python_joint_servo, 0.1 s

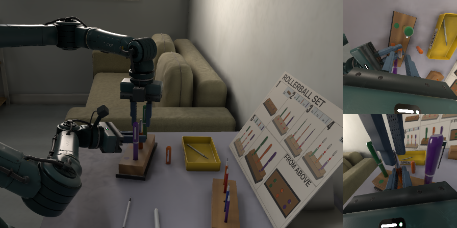R joints 54 5 -94 90 -26 -76 -88, 526 98 81, 96 18 -20, 19 -98 2, 13. L joints 87 23 -88 79 -93 91 -56, 528 97 132, 0 0 -100, 93 -37 0, 30. Torso joints 325. Base. Camera 353 -808 548, 26 88 -39, 96 -26 5
right.servo_j([0.936, 0.088, -1.634, 1.568, -0.459, -1.332, -1.528])
right.gripper.move(0.013)
left.servo_j([1.523, 0.405, -1.530, 1.377, -1.616, 1.588, -0.977])
left.gripper.move(0.030)
torso.move(0.325)
base.move(0.000, 0.000, 0.000)

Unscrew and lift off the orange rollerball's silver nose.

right.servo_j([0.936, 0.089, -1.635, 1.570, -0.457, -1.335, -1.531])
right.gripper.move(0.000)
left.servo_j([1.505, 0.404, -1.538, 1.373, -1.628, 1.569, -0.979])
